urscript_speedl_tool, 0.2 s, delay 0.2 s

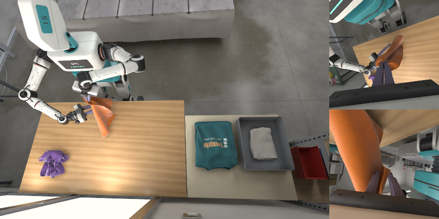R -583 1126 486, 85 21 49, -50 0 87, 32. L -564 932 449, -41 91 0, 90 40 -14, 4. Base. Camera 1316, -8 93 36, 100 8 0

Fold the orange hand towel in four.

speedl(in_tool([-0.001, 0.001, 0.002, 0.00, 0.00, 0.00]), a=5) # right
rq_move(223) # right
speedl(in_tool([0.000, 0.000, 0.000, 0.00, 0.00, 0.00]), a=5) # left
rq_move(255) # left
set_base([0.000, 0.000, 0.00])
